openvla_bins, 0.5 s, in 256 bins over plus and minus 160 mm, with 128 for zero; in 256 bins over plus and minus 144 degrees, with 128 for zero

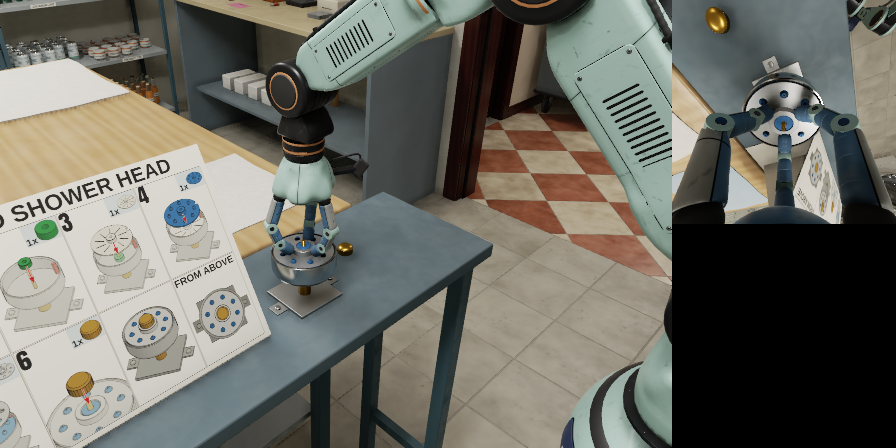R -48 29 875, -1 85 52, -15 52 -84, 31, tips 0 -23 146, 19 11 146, -22 14 146. Base. Camera 590, 1 -85 -53

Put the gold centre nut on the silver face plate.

128 127 127 128 128 128 70 128 125 128 130 130 128 127 128 128 128 128 128
